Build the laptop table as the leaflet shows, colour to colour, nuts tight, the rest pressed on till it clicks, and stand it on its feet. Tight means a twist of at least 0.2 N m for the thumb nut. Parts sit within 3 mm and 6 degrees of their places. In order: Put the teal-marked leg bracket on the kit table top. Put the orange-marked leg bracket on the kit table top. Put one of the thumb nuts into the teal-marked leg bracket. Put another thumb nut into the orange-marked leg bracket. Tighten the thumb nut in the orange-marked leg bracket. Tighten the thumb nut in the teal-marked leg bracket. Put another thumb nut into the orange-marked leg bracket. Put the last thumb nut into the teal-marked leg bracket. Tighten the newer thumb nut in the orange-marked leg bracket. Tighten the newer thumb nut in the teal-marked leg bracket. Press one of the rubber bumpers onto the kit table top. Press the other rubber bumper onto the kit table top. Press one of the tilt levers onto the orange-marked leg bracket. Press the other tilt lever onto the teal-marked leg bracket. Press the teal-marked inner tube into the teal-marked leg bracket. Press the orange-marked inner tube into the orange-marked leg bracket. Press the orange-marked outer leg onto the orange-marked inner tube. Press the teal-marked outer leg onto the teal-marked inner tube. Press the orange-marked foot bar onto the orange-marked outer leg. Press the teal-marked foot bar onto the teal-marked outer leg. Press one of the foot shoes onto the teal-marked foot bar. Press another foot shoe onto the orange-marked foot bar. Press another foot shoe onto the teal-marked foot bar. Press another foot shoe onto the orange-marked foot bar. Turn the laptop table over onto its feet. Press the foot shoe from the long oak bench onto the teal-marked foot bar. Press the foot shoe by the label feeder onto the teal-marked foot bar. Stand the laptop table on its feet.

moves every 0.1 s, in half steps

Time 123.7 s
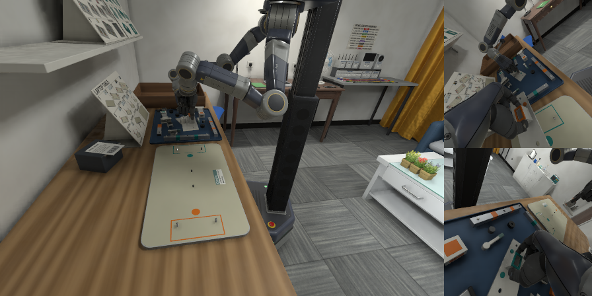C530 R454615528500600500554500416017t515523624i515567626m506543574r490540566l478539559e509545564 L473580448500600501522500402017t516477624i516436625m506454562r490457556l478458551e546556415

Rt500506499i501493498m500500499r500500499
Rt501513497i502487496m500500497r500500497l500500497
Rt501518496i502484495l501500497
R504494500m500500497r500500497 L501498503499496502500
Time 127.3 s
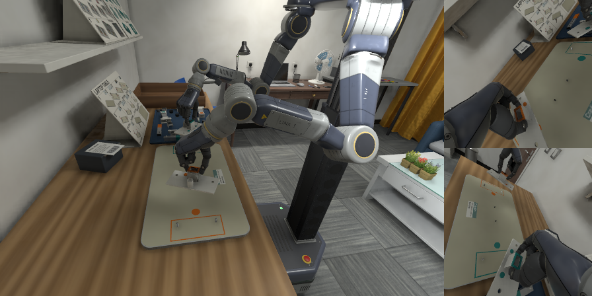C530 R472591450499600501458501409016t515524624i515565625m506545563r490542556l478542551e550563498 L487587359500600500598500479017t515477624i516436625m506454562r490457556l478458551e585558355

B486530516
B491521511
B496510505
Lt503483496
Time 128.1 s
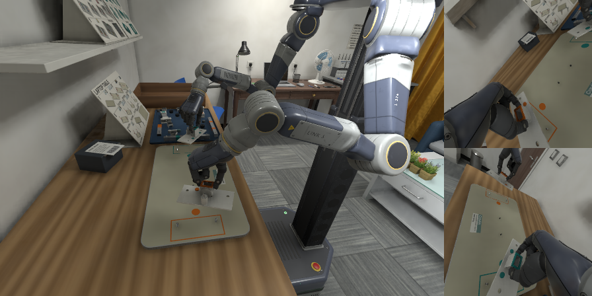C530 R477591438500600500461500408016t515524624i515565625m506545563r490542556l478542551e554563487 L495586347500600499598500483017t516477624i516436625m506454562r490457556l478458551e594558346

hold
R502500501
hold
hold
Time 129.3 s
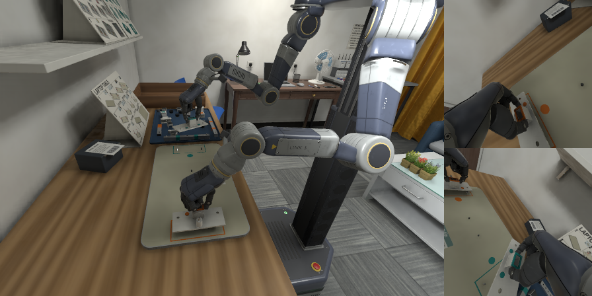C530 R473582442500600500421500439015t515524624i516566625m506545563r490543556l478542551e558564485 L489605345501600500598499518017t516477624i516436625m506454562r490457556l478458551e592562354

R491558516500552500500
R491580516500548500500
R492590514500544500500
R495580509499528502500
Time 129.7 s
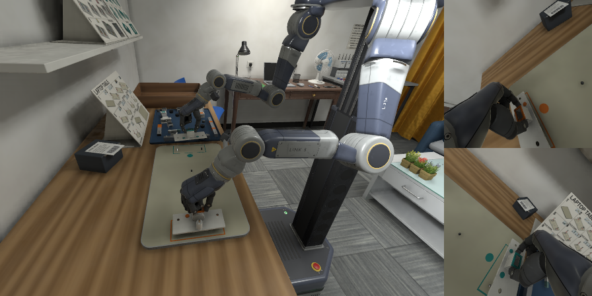C530 R471599446501600500403501477015t515525624i516566625m506545563r490543556l478542551e565566484 L489607345500600500598500518017t516477624i516436625m506454562r490457556l478458551e592563355

R500560504501510503500
R503532502
R502508501500500500500
Lt501483496
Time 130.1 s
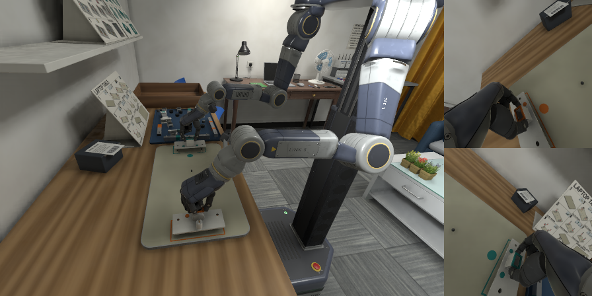C530 R470608446500600500402500482015t515525624i516566625m506545563r490543556l478542551e567567484 L489607345500600500598500518017t516477624i516436625m506454562r490457556l478458551e592563355

R502498501
hold
hold
R500504500505502503500 L499502502495500502500
R497508496507504504500 L496506503490502501500
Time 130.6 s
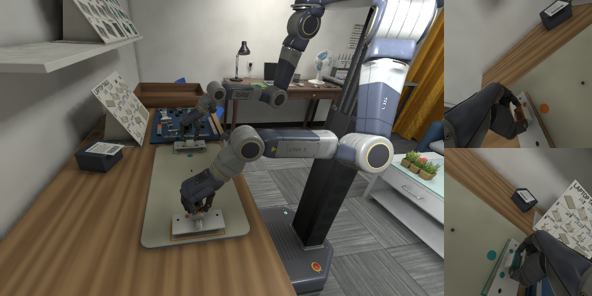C530 R470608446499600502402500483015t515525624i516566625m506545563r490543556l478542551e567567484 L489608345500600498598500518017t516477624i516436625m506454562r490457556l478458551e592563355

R497506496505502503500 L498508503493502501500
R500506500 L501506503
R502506501 L502506501
R502506501 L502506501
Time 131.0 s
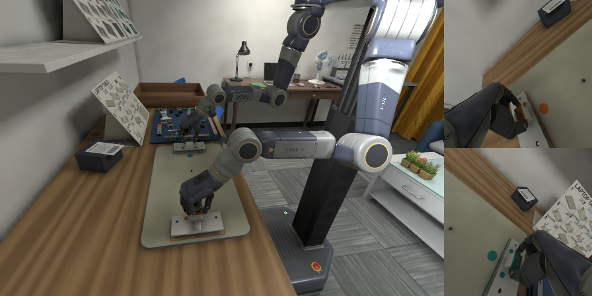C530 R469610445498600504401499483015t515525624i516566625m506545563r490543556l478542551e566567484 L488610345500600495598501517017t516477624i516436625m506454562r490457556l478458551e592563355

R502506501 L502506501
R502506501 L503506502
hold
Rt503517495i501484495 L502500501
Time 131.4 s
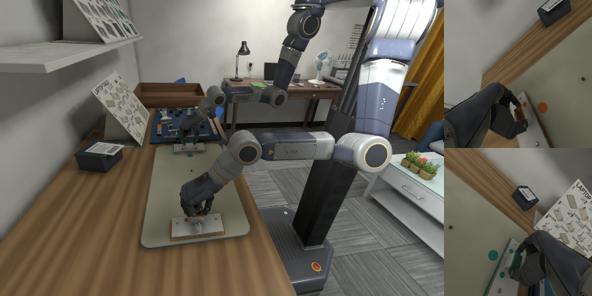C530 R469612445498600504401499483015t515525624i516566625m506545563r490543556l478542551e566567484 L488611345500600495598501517017t516477624i516436625m506454562r490457556l478458551e592563356

hold
hold
hold
R503508504 L502506501
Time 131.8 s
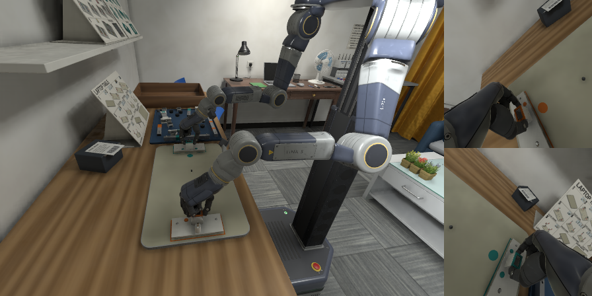C530 R470612445498600504401499483015t516525624i515566625m506545563r490543556l478542551e566567484 L488611345500600495598501517017t516477624i516436625m506454562r490457556l478458551e592563356

R503514504t502512497i502488497 L502512501t500487497i501512496
R502510501t501504499i501496499 L503508504t500496499i500504499
Rt500499500i500501500 Lt500501500i500499500
Rt500498500i500502500 L502502501t501502500i501498500
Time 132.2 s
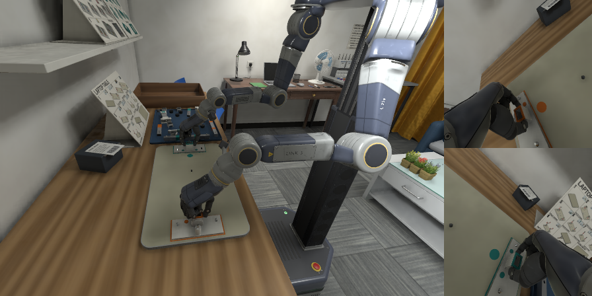C530 R470613445498600504401499483017t516523624i515567625m506545563r490543556l478542551e566567484 L488613345500600495598501517019t515478624i516435626m506454562r490457556l478458551e592563356

Rt500497500i500503500 Lt501503500i501497500
Rt500496500i500504500 Lt500504500i500496500
Rt500494500i500508500m500499505r500498504l501498502 Lt499506500i499491500m500501505r500501502l500501504
Rt500497500m500498507l501497503 Lt499503500i499492500m500501506r500502506l500501503
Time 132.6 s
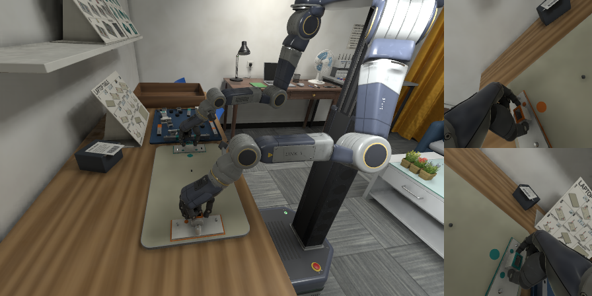C530 R469614445498600504401499483024t515519624i515572625m506544564r490542557l478541552e566567484 L488614345500600495598501517026t516483624i516429626m506455564r490457557l478459552e592563356

Rm500499507r500498507l500498505 Lt499500500m500500506r500501504l501502505
Rm500500506 Lm500500506l500500503
R502494501m500501504r500500504l500500502 L502494501m500501505r500500502l500500503
R501474503m500501503r500500502l501500502 L502474501t500499500m500501504l500500503e498496487
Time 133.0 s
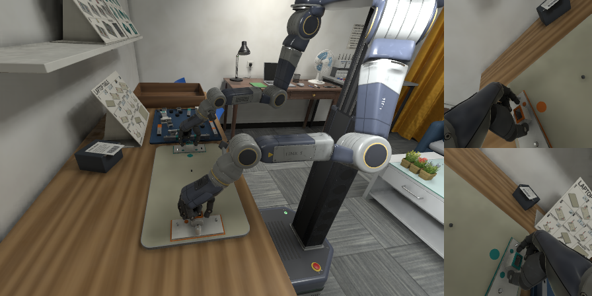C530 R470613445498600504401499483027t515517624i515576625m506543573r490540563l478539556e566567484 L488613345500600495598501517029t515483624i515424626m506456572r490459561l478460556e592563356

R502450501t500504501i500496500r500500503l501500503 L503454504t500495500i499504500r500501505l501501503e497494485
R502440497500490500500i500495500 L507446508500508500500t500496500i500504500r500501503
R502442492500478500500t499500500i500499500 L513448518498520499500t501491499i501509499m500500498r500501500l501500499
R502450488499466497500t500506499i501494499m500500499r500500499 L520456534501534498500t500499500i500503500m500500501r500500501l500500501
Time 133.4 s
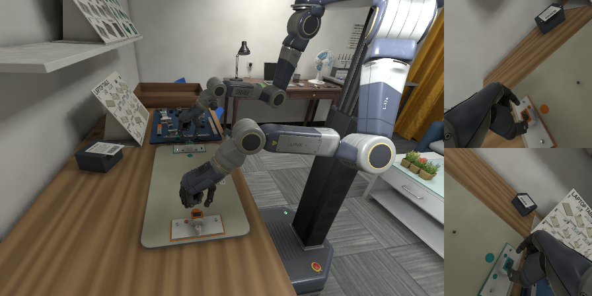C530 R470603445498600504402499478022t515521625i515573625m507544574r490540566l479539559e565566484 L489604346499600495599501513023t515479624i515427626m506456574r490460565l479461559e593562354

R503456483499454497500t500501500i500499500m500500501r499500500 L527464547501548498500t500493499i500508499m500500499r499500500l500500499
R502464480498446499500t500506499i500494499m500500499r500500499l500500499 L531470551501554498500t499502500i499498500m500500501r500500501l500500501
R503472479499444497500t501511498i501489498m500500497r500500497l500500498 L533474555501554498500t500502500r500500501
R502482476499444497500t500499500i500501500m500500501r500500501l500500501 L532478557501554498500
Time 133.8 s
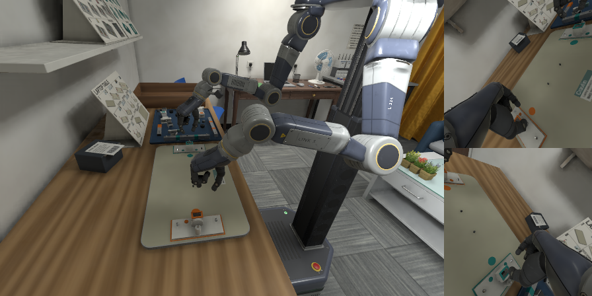C530 R470594440498600503420500440013t515527623i516566624m507544573r490540565l479539558e559564485 L495596358498600495596500472018t515477624i515430625m507457574r490460566l479461559e596562352

R501494478497446498500m500500502r500500501l500500501 L532482557502554497500e498488474
R502498488498466499500 L532486557502554497500e495486472
L534490558501554498500e491488479
L534496558501554498500
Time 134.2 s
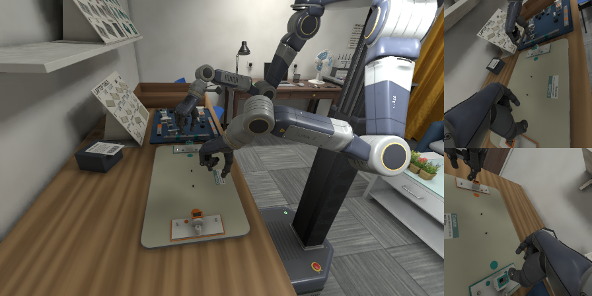C530 R470593436498600502438500421019t515523624i516571625m507544574r490540566l479539559e554563485 L502592371498600496576499435020t515478624i515429625m507456574r490460566l479461560e596560348

L532500554504550497500
L521500532503532499500
L508500511
hold
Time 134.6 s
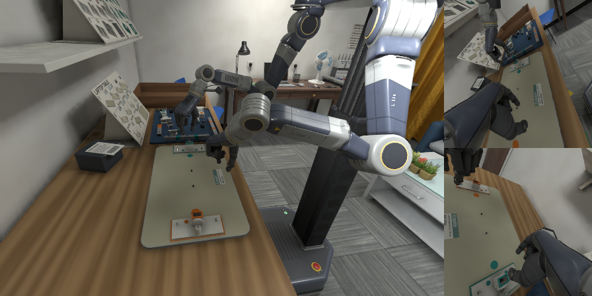C530 R470593437498600502438500422020t515522624i516571625m507544574r490540566l479539559e554563485 L506593378498600498558499418020t515478624i515429625m507456574r490460566l479461560e594559346

hold
hold
B502495498
B505486494
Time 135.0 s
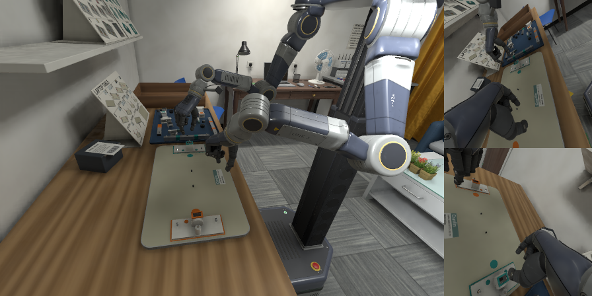C530 R470593438498600502437501422020t515522624i516571625m507544574r490540566l479539559e554563486 L506593380498600499558500418020t515478624i515429625m507456574r490460566l479461560e593559347

L500498504 B509476490
L497498510498500499500 B512467486
B515459482
B517452479
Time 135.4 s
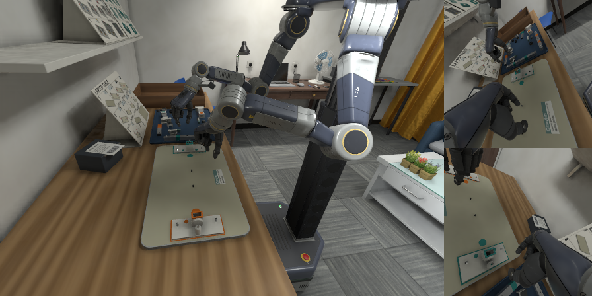C530 R462593456499600502434500425020t515522624i516571625m507544574r490540566l479539559e548563501 L496593397498600498554500416020t515478624i515429625m507456574r490460566l479461560e582558360

B519446477
L504498500 B521442475
B521440473
B521438473
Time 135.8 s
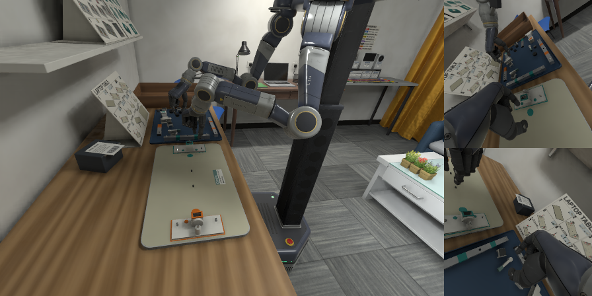C530 R451593492499600502429500430020t515522624i516571625m507544574r490540566l479539559e540563530 L480593429498600498548499412020t515478624i515429625m507456574r490460566l479461560e563559387

B522439474
B521441475
B519445476
B518450478
